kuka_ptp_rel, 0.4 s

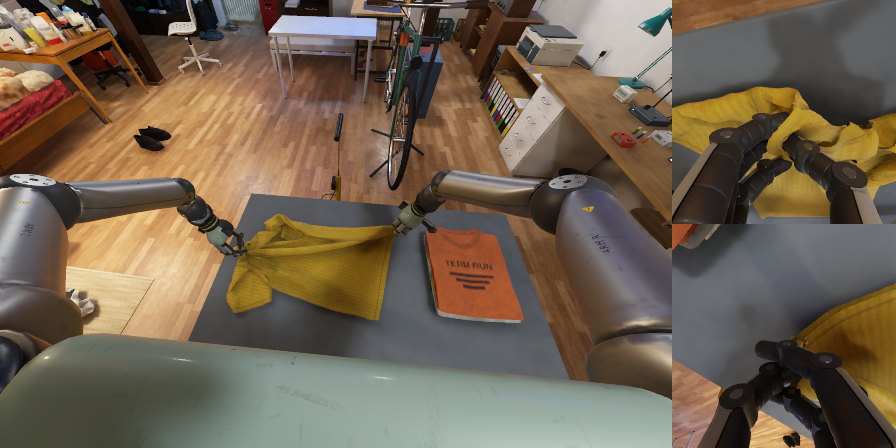R joints 78 23 -123 56 -37 15 -15, 655 -195 83, 13 23 -96, -85 52 1, 0, tips 0 8 140, 23 -15 138, 0 22 152, -23 -14 139. L joints 77 50 -124 66 -43 27 -83, 507 403 77, -8 -32 -95, 96 -27 1, 2, tips 0 8 145, 23 -2 146, 0 -12 149, -23 2 145. Torso joints 899. Base. Head 5 55. Camera 129 8 835, 57 5 -82, 9 -100 0

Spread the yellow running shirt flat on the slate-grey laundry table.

L: PTP_REL {A1 -0.77, A2 -0.53, A3 -0.43, A4 -2.96, A5 0.46, A6 2.46, A7 -1.44}
L: GRIP(0.0)
